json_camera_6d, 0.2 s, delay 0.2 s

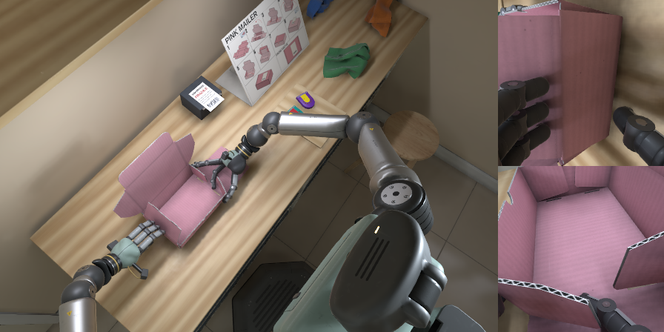R -126 69 1216, -67 74 8, -69 -65 32, 126, tips 0 -69 144, 23 95 136, 0 104 128, -23 1 144. L -305 221 1099, 49 -34 80, -43 71 56, 55, tips 0 37 145, 23 -35 147, 0 -35 146, -23 -34 146. Base. Camera 1999, 5 -40 -91
{"right": {"position": [-0.126, 0.069, 1.216], "rotation": [-0.292, -0.155, -0.944, -0.686, -0.654, 0.320], "gripper": 0.126, "thumb": [0.000, -0.069, 0.144], "index": [0.023, 0.095, 0.136], "middle": [0.000, 0.104, 0.128], "ring": [-0.023, 0.001, 0.144]}, "left": {"position": [-0.305, 0.221, 1.099], "rotation": [0.756, 0.623, -0.201, -0.433, 0.707, 0.559], "gripper": 0.055, "thumb": [0.000, 0.037, 0.145], "index": [0.023, -0.035, 0.147], "middle": [0.000, -0.035, 0.146], "ring": [-0.023, -0.034, 0.146]}, "base": [0.000, 0.000, 0.000]}

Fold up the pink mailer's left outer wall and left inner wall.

{"right": {"position": [-0.126, 0.074, 1.222], "rotation": [-0.300, -0.156, -0.941, -0.690, -0.646, 0.327], "gripper": 0.126, "thumb": [0.000, -0.067, 0.145], "index": [0.023, 0.090, 0.139], "middle": [0.000, 0.103, 0.128], "ring": [-0.023, 0.009, 0.148]}, "left": {"position": [-0.277, 0.185, 1.093], "rotation": [0.738, 0.671, -0.070, -0.554, 0.662, 0.505], "gripper": 0.055, "thumb": [0.000, 0.037, 0.145], "index": [0.023, -0.036, 0.147], "middle": [0.000, -0.036, 0.147], "ring": [-0.023, -0.036, 0.147]}, "base": [0.000, 0.000, 0.000]}
